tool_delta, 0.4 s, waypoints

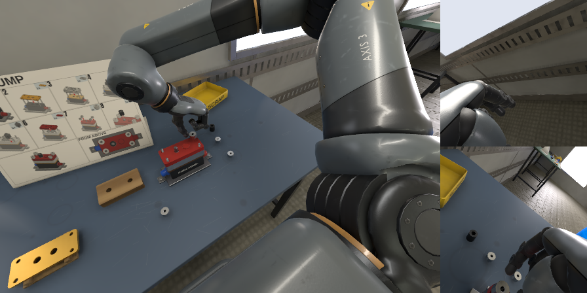R -80 330 363, -1 100 0, 84 1 54, 16, tips 17 24 123, 25 69 125, 6 44 75, -13 40 67. L -620 274 -150, -1 100 0, 97 1 -23, 96, tips 17 13 122, 29 -106 123, 6 -107 125, -18 -107 121. Base. Camera 1285, 0 74 67, 100 0 0

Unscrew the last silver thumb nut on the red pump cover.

R501496500499500611499t499500500i500500500m500500500r500500500 L500500500500500500500 B500500500
